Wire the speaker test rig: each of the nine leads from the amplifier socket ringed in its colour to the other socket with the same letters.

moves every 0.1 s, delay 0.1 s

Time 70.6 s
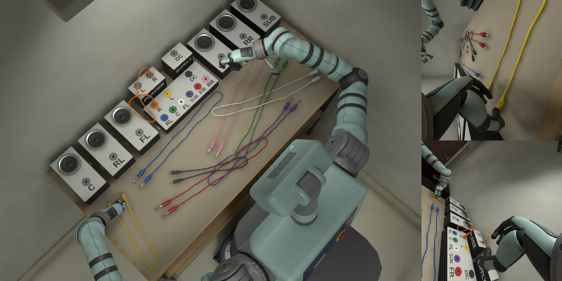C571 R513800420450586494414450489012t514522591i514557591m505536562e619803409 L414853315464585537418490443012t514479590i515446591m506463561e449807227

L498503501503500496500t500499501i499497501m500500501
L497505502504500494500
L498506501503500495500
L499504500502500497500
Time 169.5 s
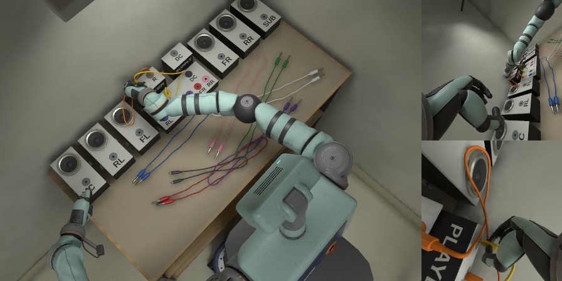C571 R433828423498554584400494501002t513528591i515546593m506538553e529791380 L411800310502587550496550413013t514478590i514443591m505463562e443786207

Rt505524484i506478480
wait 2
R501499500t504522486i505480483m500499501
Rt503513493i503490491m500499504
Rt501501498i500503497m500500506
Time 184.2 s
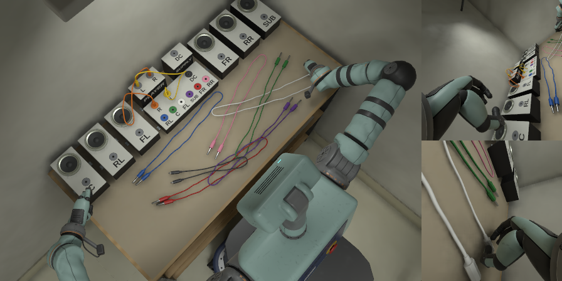C571 R600856447539590520453500589006t515526590i515553591m505536563e633759389 L411800311502587550496550413013t514478590i514443591m505463562e443786207

Rt500501500i501496500
Rt500502500i501495500
Rt500502500i501495500
Rt500503500i500495500
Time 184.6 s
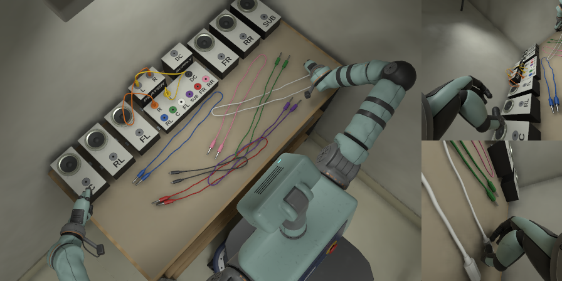C571 R600856447539590520453500589002t515528591i516549592m505536563e633759389 L411800311502587550496550413013t514478590i514443591m505463562e443786207

Rt501507496i501493496m500500499
Rt502515491i503486490m500500497
Rt503522485i505481484
Rt503521486m500500497
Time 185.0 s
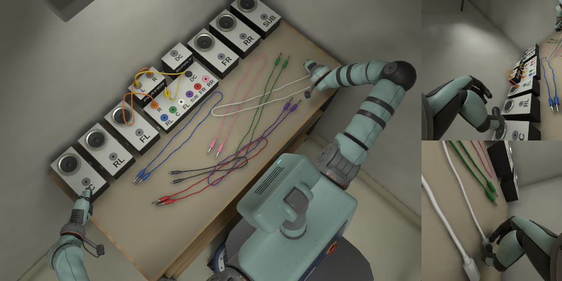C571 R600855447539590521453500588001t514528590i515548592m505536561e633759389 L411800310502587550496550413013t514478590i514443591m505463562e443786207

Rt503520488i504482487m500500497
R501502500t503516491i503486491
Rt500498503i499502504m500500504
Rt500501503i499499503
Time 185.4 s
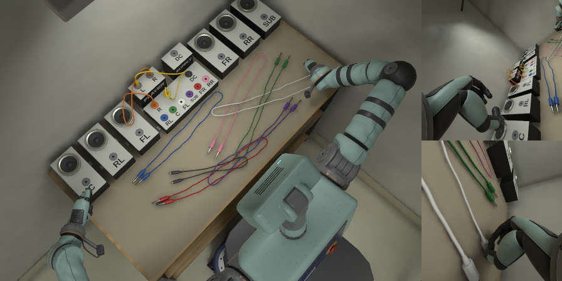C571 R600855447538590521453500588000t514534588i516543589m505537558e633759389 L411800310502587550496550413013t514478590i514443591m505463562e443786207

Rt500502502
Ri500499502
Rt501503499i500497499m500500499
Rt502511493i502489493m500500498
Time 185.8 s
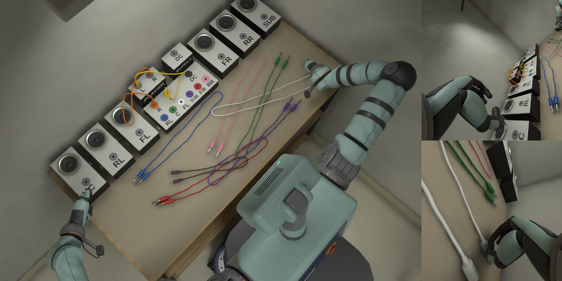C571 R600855447538590521453499588000t514535590i516543591m505536562e633759389 L411800310502587550496550413013t514478590i514443591m505463562e443786207

Rt504518487i504483487m500500497
Rt504519486i504482486m500500497
Rm500500497
R501499500m500500497
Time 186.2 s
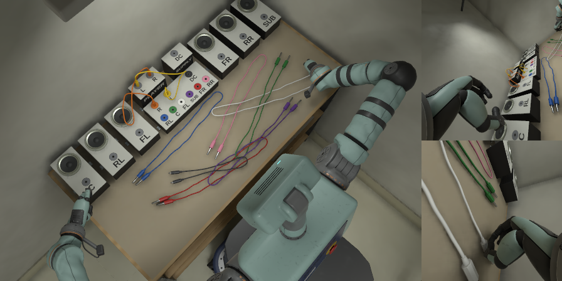C571 R600855447538590521453499588000t514535589i516543590m505536559e633759389 L411800310502587550496550413013t514478590i514443591m505463562e443786207

hold
Rt504520486m500500497
hold
Ri504482485m500500497
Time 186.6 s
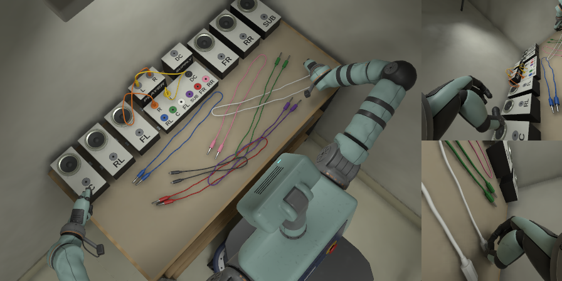C571 R600855448538590520453500589000t514535590i516542591m505537556e633758389 L411800311502587550496550413013t514478590i514443591m505463562e443786207

R501499499
Rt504517487i504483487m500501498
Rt503514490i503486490
Rt503511492i503489492m500501500
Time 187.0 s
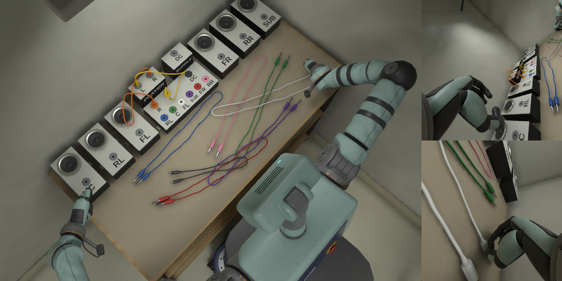C571 R600855447539590520453500589000t514536590i516543591m505537553e633758389 L411800310502587550496550413013t514478590i514443591m505463562e443786207

Rt502509493i502491493m500500501
Rt502504496i502496496m500500502
Rt501494499i500507500m500500504
Rt500486501i498516502m500499507
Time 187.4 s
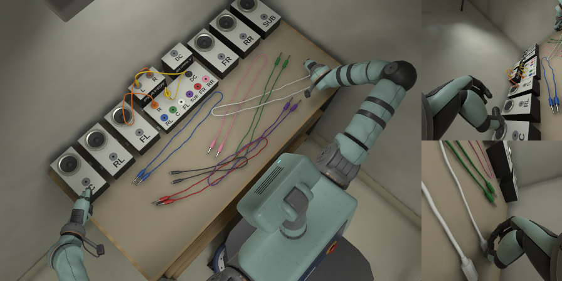C571 R600855447539590520453500589000t515535589i518542590m505537554e633758389 L411800310502587550496550413013t514478590i514443591m505463562e443786207

Rt499485502i496517502m500499507
Ri497511501m500500505
hold
Rt500499500i499500500
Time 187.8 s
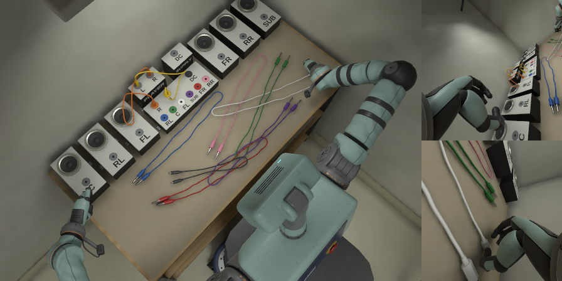C571 R600855447539590520453500589014t514521591i515559592m505537562e633758389 L411800310502587550496550413013t514478590i514443591m505463562e443786207

Ri500499500
hold
Rt500501500i500499500
hold
Rt501502500i500499500
hold
R500497499
R500495499
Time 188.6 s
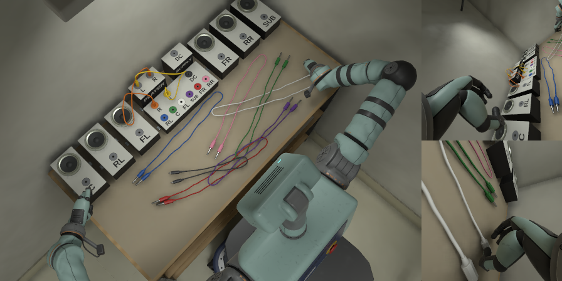C571 R600855447539590520453500589012t514522591i515557592m505537562e633758389 L411800311502587550496550413013t514478590i514443591m505463562e443786207

R497489498
R494482497
R492478495
R491479494
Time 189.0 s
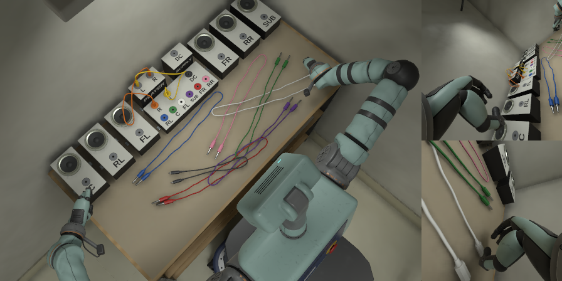C571 R598849447539590521453500589012t515522591i515557592m505537562e633755388 L411800311502587550496550413013t514478590i514443591m505463562e443786207

R493484495
R496489496
R498494498
hold
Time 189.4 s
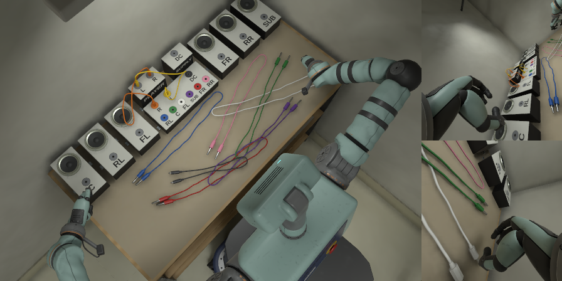C571 R595843445539590521453500588012t515522591i515557592m505537562e634751386 L411800310502587550496550413013t514478590i514443591m505463562e443786207

hold
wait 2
Rt499494500i499505500
Rt498489501i498511500
Rt498484504i498516504
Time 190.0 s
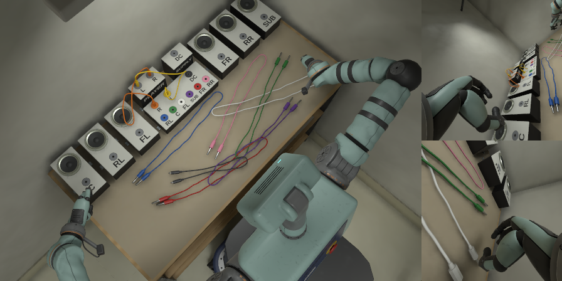C571 R595843445539590520453500589015t514520591i514559592m505537562e633751386 L411800310502587550496550413013t514478590i514443591m505463562e443786207

Rt499483509i499518510
Rt500485512i500514512
Rt500490509
hold
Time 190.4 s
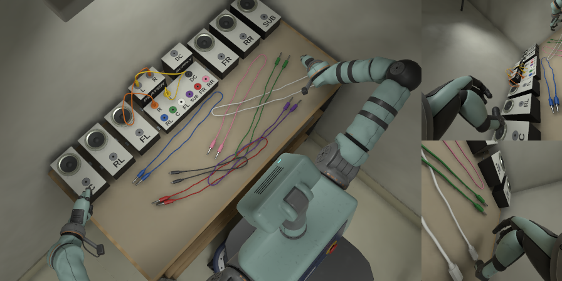C571 R595843445539590520453500589045t513500602i512580603m505537562e633751386 L411800310502587550496550413013t514478590i514443591m505463562e443786207

Ri500500501
hold
hold
R502501503503501500500
R503503508508502500500
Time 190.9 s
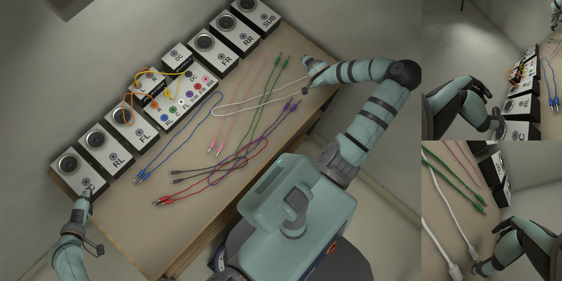C571 R595843445539590521454499589048t513498604i513581605m505537562e633751386 L411800310502587550496550413013t514478590i514443591m505463562e443786207

R504505512512503500500
R504508513513503500500
R502510509509502500500
R501511504505501500500
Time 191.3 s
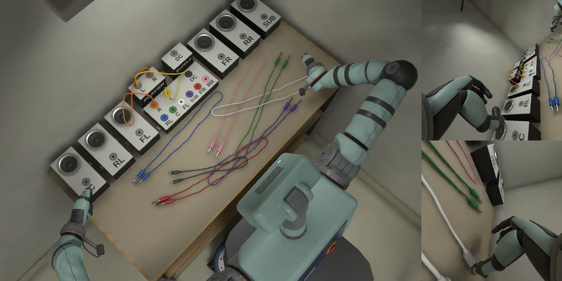C571 R596847451540586533457485589048t513498604i513581605m505537562e633757389 L411800311502587550496550413013t514478590i514443591m505463562e443786207

R500509503
R498507505
R497503506
R497500506
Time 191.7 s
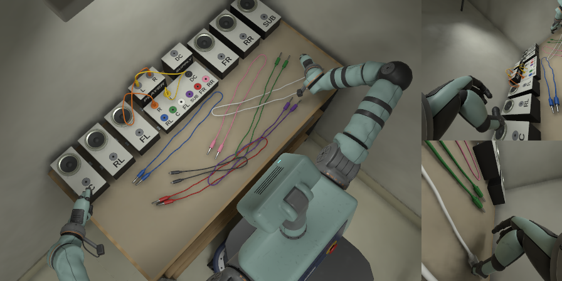C571 R595851453540585535458483589048t513498604i513581605m505537562e633763391 L411800310502587550496550413013t514478590i514443591m505463562e443786207

R498499504
R500499501
R501499500
hold
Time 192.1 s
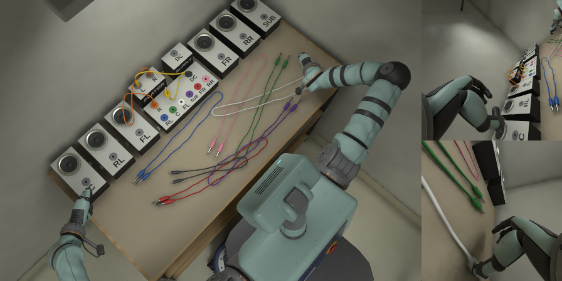C571 R595851455540585535458483589049t512497604i513581605m505537562e632764392 L411800310502587550496550413013t514478590i514443591m505463562e443786207

hold
R500496499i500497496
R500493499500500500500i500491489
R499489496498500499500i500489487
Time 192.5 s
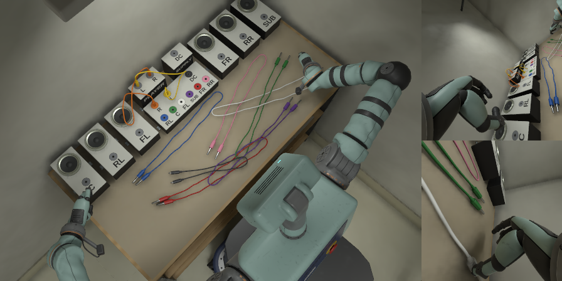C571 R594850455540585535458483589047t512497604i513578603m505537562e632764392 L411800311502587550496550413013t514478590i514443591m505463562e443786207

R499486491495500498500i500490490
R500487487493500496500i501490496
R500490484491500495500i501490499
R500493487492500496500t500502500i500496500
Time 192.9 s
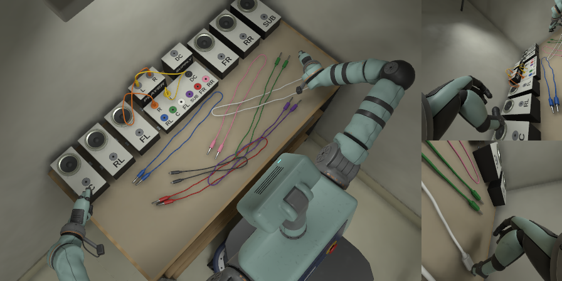C571 R594846450544585528457492590041t513497604i513565592m505537562e633759390 L411800310502587550496550413013t514478590i514443591m505463562e443786207

R500495491494500498500t500508498i500498499m500500499
Rt500503497i500498500m500499500
R501499498t500505492i501495500
R501499499t500509488m500500501
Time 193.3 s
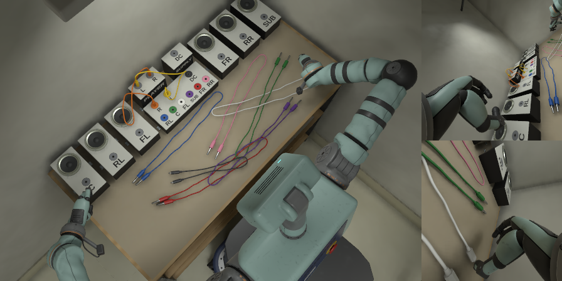C571 R594844447546586522457500590033t513503602i514560591m505537562e633757389 L411800310502587550496550413013t514478590i514443591m505463562e443786207

Rt500511490
Rt500510493i500499500
Rt501508497
Rt501504499
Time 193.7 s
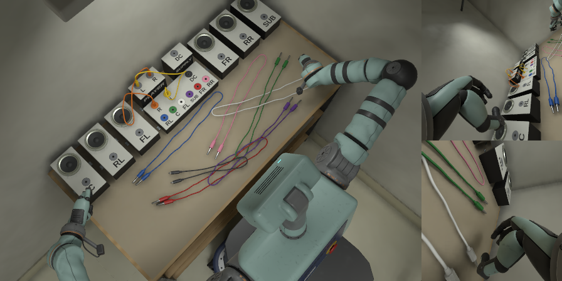C571 R594845447546586522457500590020t513514591i515557592m505537563e633757389 L411800310502587550496550413013t514478590i514443591m505463562e443786207

Rt501503500
Rt500504500
Rt500504500
Rt500502499i500498499m500500499
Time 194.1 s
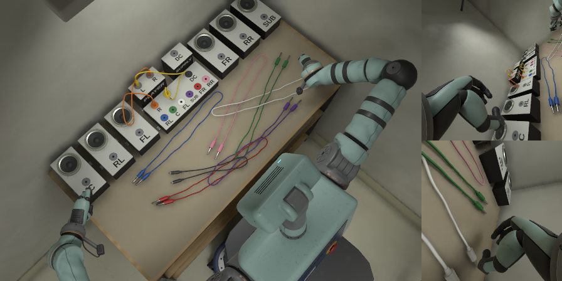C571 R594845447546586522457500590015t514519591i514557592m505537563e633757389 L411800310502587550496550413013t514478590i514443591m505463562e443786207

R502498500t500505499i501494498m500500497
Rt500501500i500499500m499500500
R501499499t500501501i500502501m500500501
hold
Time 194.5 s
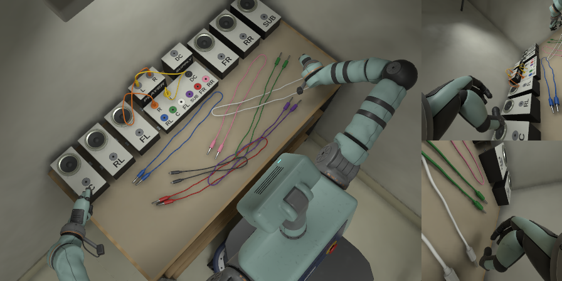C571 R594844447546586522457500590010t514522590i515554591m505537561e633756389 L411800310502587550496550413013t514478590i514443591m505463562e443786207

hold
Rt500495500i499506500
Rt499489501i498511500
Rt499485503i498515503
Rt499483509i499517510
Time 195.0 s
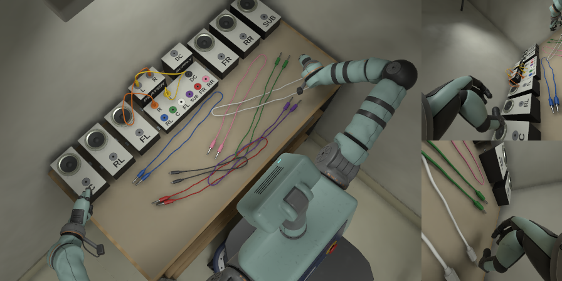C571 R594845447546586522457500590018t514518591i514561592m506537563e633756389 L411800310502587550496550413013t514478590i514443591m505463562e443786207

Rt499485512i500513512
hold
Rt500496504i500503503
Rt500499501i500501501
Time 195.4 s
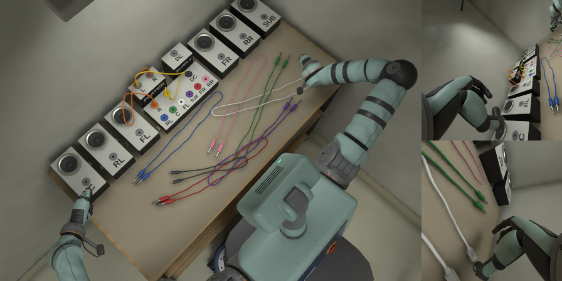C571 R594845447546586522457500590046t513499603i513579604m506537563e633756389 L411800310502587550496550413013t514478590i514443591m505463562e443786207

hold
Rt500499500
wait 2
R503499503503500501500
R505501506507500503500
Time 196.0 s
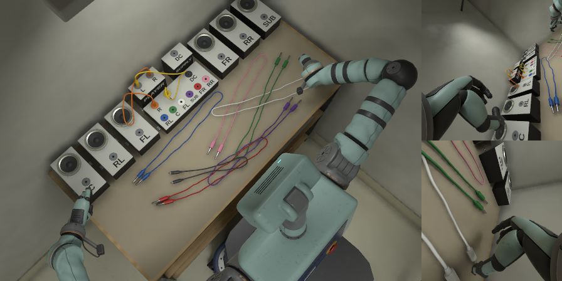C571 R594845447546586522457500590048t513498604i513581605m506537563e633756389 L411800310502587550496550413013t514478590i514443591m505463562e443786207

R506504508510501504500
R506506508510500505500
R504508506507500504500
R502509502
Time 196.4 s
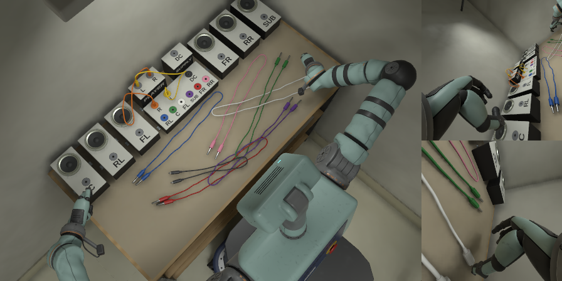C571 R596847451541585533458486590048t513498604i513580605m506537563e633758389 L411800310502587550496550413013t514478590i514443591m505463562e443786207

R500509503502500500500
R499507505
R497503506
R497500506
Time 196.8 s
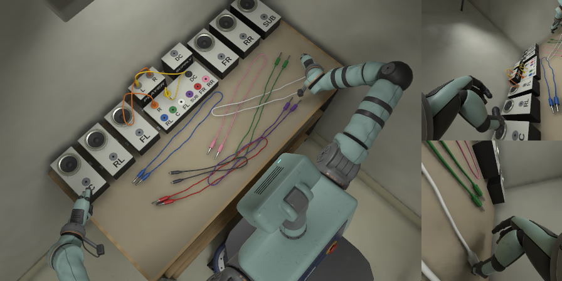C571 R596851453541584536458482589048t513498604i513580605m506537563e633763391 L411800310502587550496550413013t514478590i514443591m505463562e443786207

hold
R500498501
hold
hold
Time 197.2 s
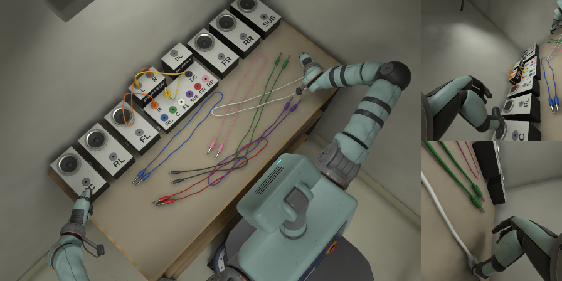C571 R595851455541584536458482589049t512497604i513580605m506537563e632764392 L411800310502587550496550413013t514478590i514443591m505463562e443786207

hold
R500496499i500497496
R500493498499500500500i500491489
R500489496498500499500i500489487
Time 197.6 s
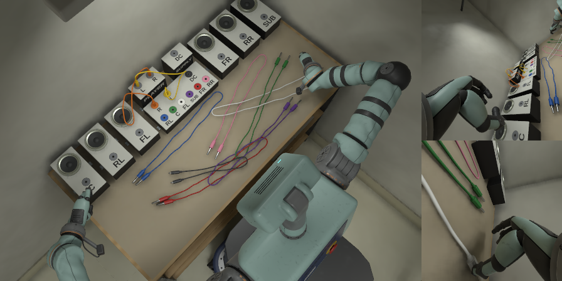C571 R595851455541584536458482589048t512497604i513579604m506537563e632764392 L411800311502587550496550413013t514478590i514443591m505463562e443786207

R499486492496500498500i500490490
R499487487492500497500i501490496
R500490484490500496500i501490499
R500493486492500496500t500503500i500499500
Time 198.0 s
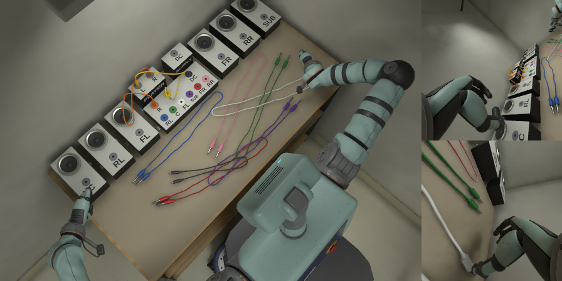C571 R595846452543585529458490590041t513498604i513566591m506537563e633759390 L411800311502587550496550413013t514478590i514443591m505463562e443786207

R500496490495500497500t500510497i500498499m500500499
R500498495497500499500t500504495i501496500m499500500
Rt500507489i501495500
Rt500509489i500496501
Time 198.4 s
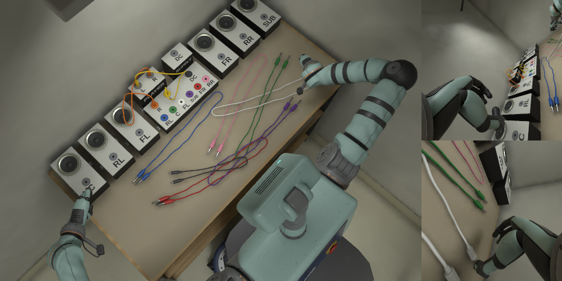C571 R595845447547586522457500590032t513504602i514561591m505537562e633756389 L411800310502587550496550413013t514478590i514443591m505463562e443786207

Rt500510491i500498500
Rt501509496m501500500
hold
hold
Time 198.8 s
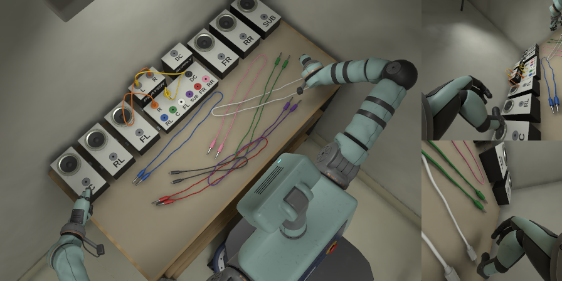C571 R595845447547586522457500591020t513514591i514557592m505537562e633756389 L411800310502587550496550413013t514478590i514443591m505463562e443786207

Rt500503500
hold
Rt500504500
hold
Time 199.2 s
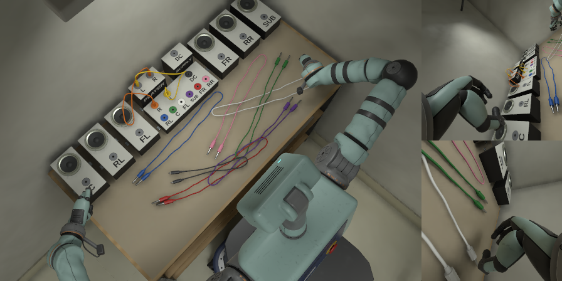C571 R595845447547586522458500591016t514519591i514557591m506537562e633756389 L411800310502587550496550413013t514478590i514443591m505463562e443786207

Rt500500502i499502503
Rt500490510i498511510
Rt499481512i498521512
Rt499480510i499520509
